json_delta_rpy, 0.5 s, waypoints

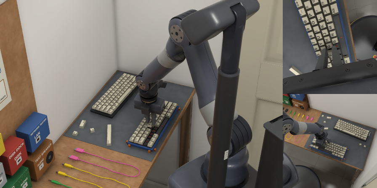R 456 38 54, 7 -12 -99, -83 -55 0, 14. Base. Camera -745 835 1252, 68 -43 -59, -54 -84 -2

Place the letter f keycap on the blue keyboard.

{"arm": {"position": {"x": 0.1, "y": -0.5, "z": -9.8}, "rotation": {"roll": 0.0, "pitch": 0.0, "yaw": 0.1}, "grip": 0.10}, "base": {"forward": 0.1, "left": 0.1, "turn_left": 0.0}}
